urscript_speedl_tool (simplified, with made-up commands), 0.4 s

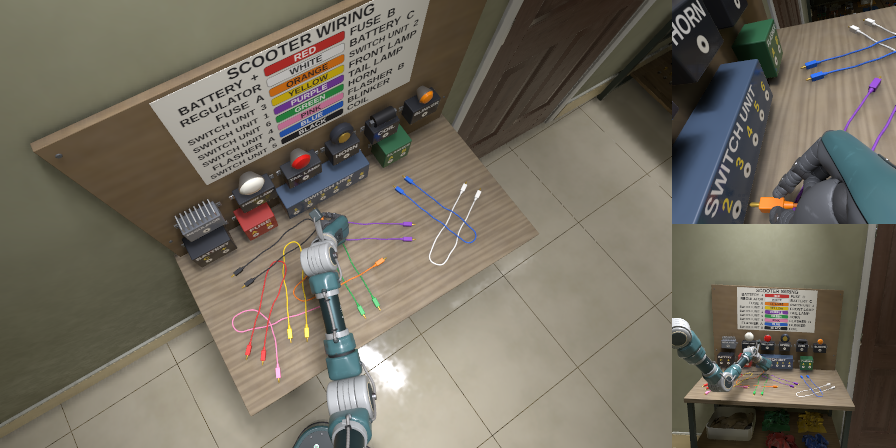R -42 1066 408, -46 67 58, 88 26 39, 0, tips 11 34 124, 16 54 126, 6 44 63, -10 43 56, -22 42 51. Base. Camera 1127, 0 94 34, 100 0 0

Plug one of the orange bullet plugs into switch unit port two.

speedl(in_tool([0.008, -0.017, 0.029, -0.14, -0.03, 0.13]), a=5)
rq_move(254)
set_thumb([0.003, 0.001, 0.001])
set_index([0.000, 0.000, 0.000])
set_middle([0.000, 0.003, 0.000])
set_ring([0.000, 0.000, 0.000])
set_little([0.000, 0.000, 0.000])
set_base([0.000, 0.000, 0.000])
